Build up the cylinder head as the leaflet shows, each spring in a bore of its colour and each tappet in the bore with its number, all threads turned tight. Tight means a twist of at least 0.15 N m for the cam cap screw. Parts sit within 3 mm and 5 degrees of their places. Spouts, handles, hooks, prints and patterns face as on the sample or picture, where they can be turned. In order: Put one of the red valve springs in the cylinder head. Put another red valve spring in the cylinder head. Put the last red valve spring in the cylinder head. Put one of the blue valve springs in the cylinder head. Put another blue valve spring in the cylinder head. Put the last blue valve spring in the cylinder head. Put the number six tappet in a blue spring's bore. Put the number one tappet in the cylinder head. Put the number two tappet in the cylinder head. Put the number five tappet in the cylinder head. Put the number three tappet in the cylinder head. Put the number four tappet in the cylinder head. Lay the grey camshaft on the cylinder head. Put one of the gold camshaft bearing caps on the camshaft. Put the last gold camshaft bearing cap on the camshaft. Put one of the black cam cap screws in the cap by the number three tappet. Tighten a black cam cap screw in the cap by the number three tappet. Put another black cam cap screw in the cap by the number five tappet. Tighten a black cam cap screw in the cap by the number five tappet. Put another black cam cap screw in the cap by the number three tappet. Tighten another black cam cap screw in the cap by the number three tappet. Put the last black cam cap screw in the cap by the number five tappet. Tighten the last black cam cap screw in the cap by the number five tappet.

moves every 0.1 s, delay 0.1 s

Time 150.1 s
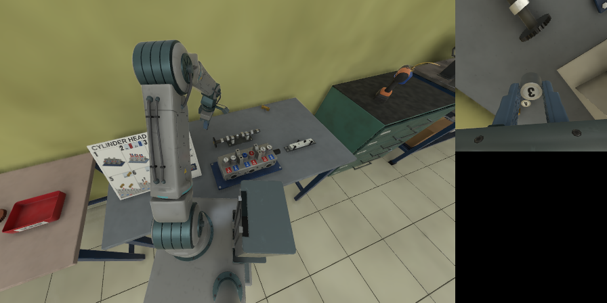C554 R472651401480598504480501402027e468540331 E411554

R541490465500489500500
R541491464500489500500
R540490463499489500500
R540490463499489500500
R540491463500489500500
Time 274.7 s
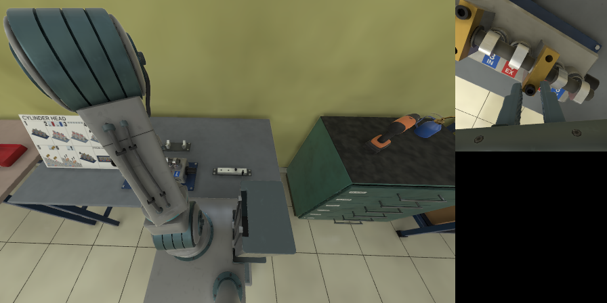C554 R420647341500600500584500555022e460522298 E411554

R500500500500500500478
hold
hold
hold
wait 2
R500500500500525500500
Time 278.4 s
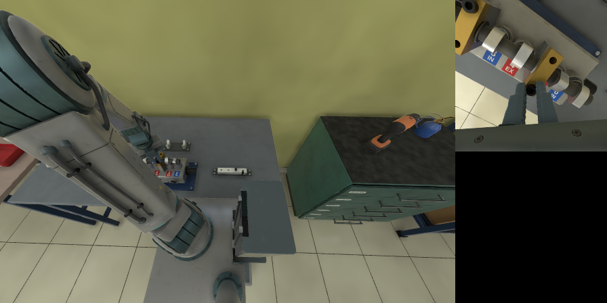C554 R420647341500600500580500560012e446522289 E411554

hold
R500500500500500500510
R500500500500500500509
hold
hold
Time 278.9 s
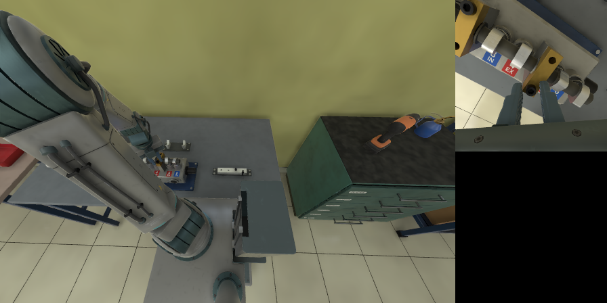C554 R420647341500600500580500560021e446522289 E411554

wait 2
R500500500500477500500
R500500500500454500500
R501500500500445500500
R501500500500444500500
R500499500500443500500
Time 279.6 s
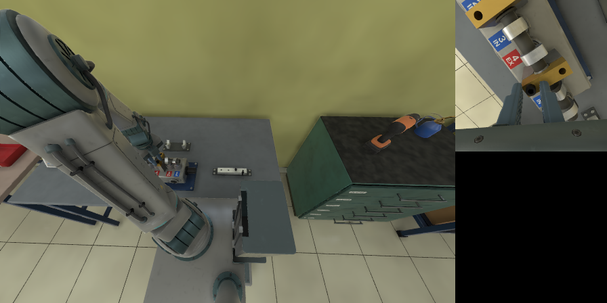C554 R420647341500600500538500592021e447522289 E411554

R500499500500443500500
R500500501500444500500
R500500500499444500500
R500500500499444500500
R500499500500448500500
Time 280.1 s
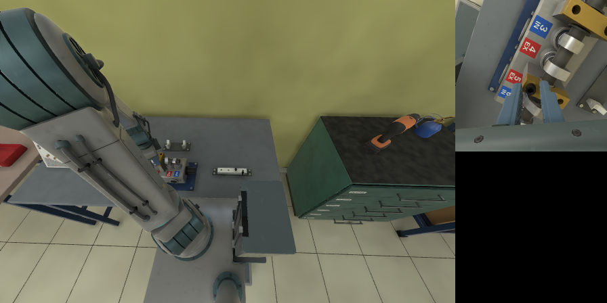C554 R420647341500600500439500579021e449522291 E411554

R500499500500467500500
R500500500500487500500
hold
hold
R500500500500501500479
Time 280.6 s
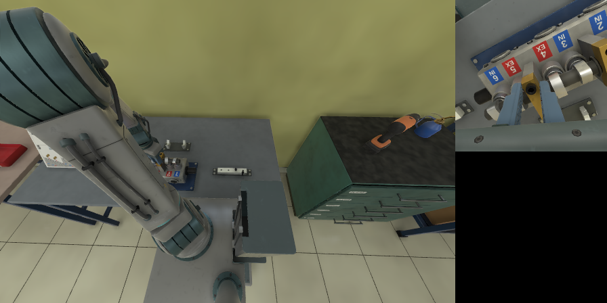C554 R420647341500600500408500539021e450522291 E411554

hold
hold
hold
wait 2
R500500500500523500500
R500500500500546500500
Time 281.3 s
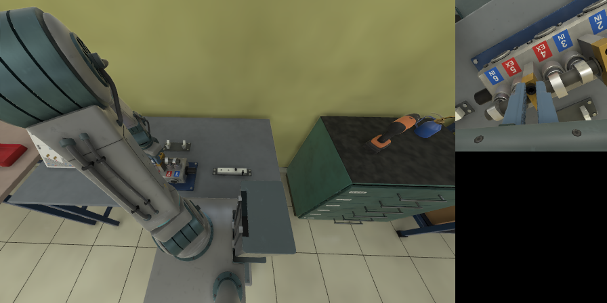C554 R420647341500600500410500543012e450522291 E411554

R500500500500555500500e498500500
R500500500500555500500
R500500501500555500500
R499500500501556500500
R499500500501556500500
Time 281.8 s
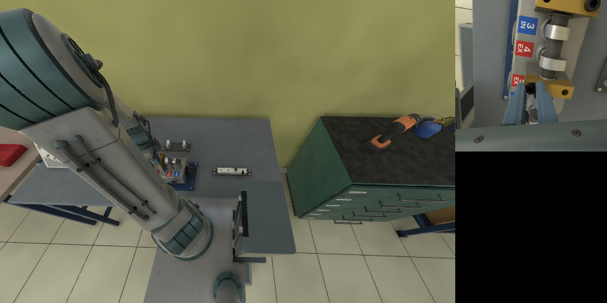C554 R420647341500600499488501599012e448522291 E411554

R500500501501552500500
R500500501500533500500
R500500501500513500500
hold
hold
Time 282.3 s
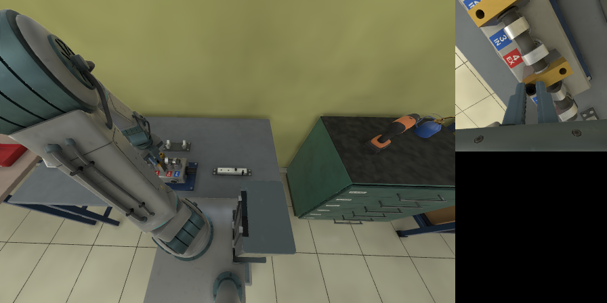C554 R420647341500600500547500588012e447522289 E411554

R500500501500516500500
R500500501500530500500
R500500501501523500500
R500500500501509500500
hold
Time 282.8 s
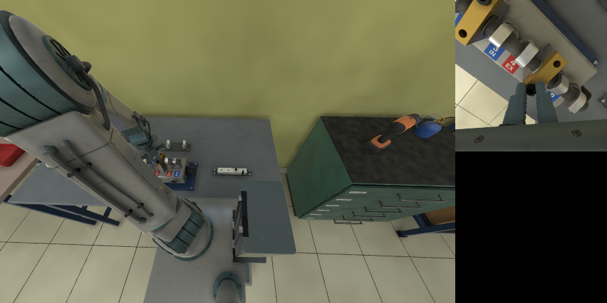C554 R420647341500600500570500571011e446522289 E411554

hold
R501500500500499500523
hold
R501501500
hold
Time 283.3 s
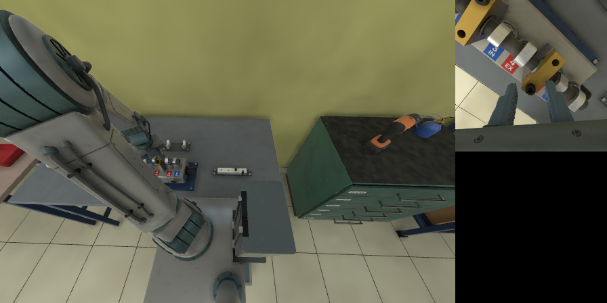C554 R420647341500600500570500571034e446522288 E411554

hold
hold
R501489500500497500500
R504480501500491500500
R518480502500476500500
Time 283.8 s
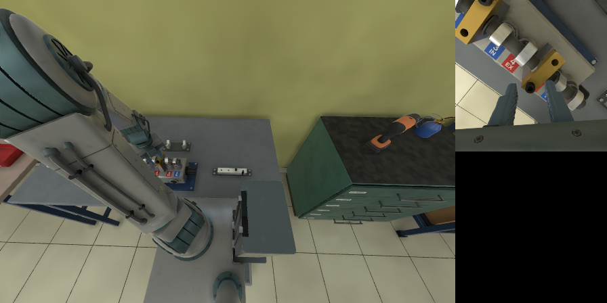C554 R421644341500600500568500573034e447521287 E411554

R533489503499462500500
R543499505499457500500
R548507505500457500500
R550512505500459500500
R550515505500461499500
